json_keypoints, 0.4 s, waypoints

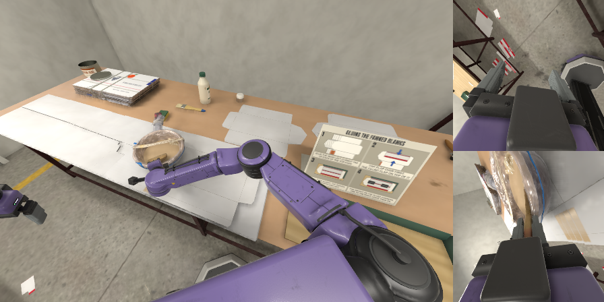R 601 165 969, 82 19 -54, -53 -12 -84, 18. L 406 495 1109, 2 34 -94, -5 -94 -34, 94. Base. Head -17 50. Camera 124 -23 1544, 62 -19 -77, -29 -96 0
{"right": {"points": [502.5, 141.9, 1033.3, 611.0, 166.9, 984.6, 590.9, 162.3, 952.5]}, "left": {"points": [404.0, 454.8, 1222.1, 403.4, 441.8, 1089.9, 408.8, 548.9, 1128.5]}, "base": [0.0, 0.0, 0.000], "head": [-0.294, 0.871]}

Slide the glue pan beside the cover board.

{"right": {"points": [501.9, 141.9, 1032.7, 618.8, 168.3, 996.9, 581.5, 159.4, 937.9]}, "left": {"points": [403.7, 455.2, 1222.0, 403.1, 442.2, 1089.8, 408.6, 549.3, 1128.4]}, "base": [-0.1, 0.0, 0.000]}
